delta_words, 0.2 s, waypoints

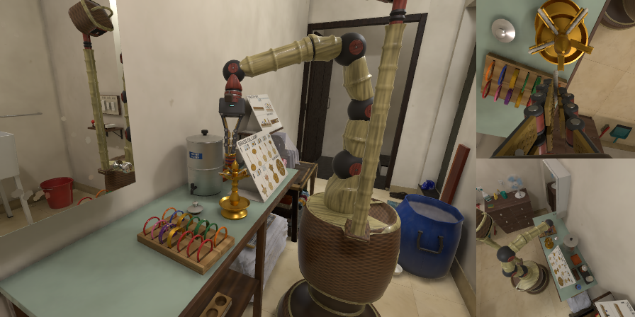R -23 215 839, -3 96 -28, 99 0 -10, 4. Base. Camera 501, 1 29 96, 100 -2 0

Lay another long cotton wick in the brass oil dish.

R right 7 down 49 near 27 cw 1 close 4 B500499500
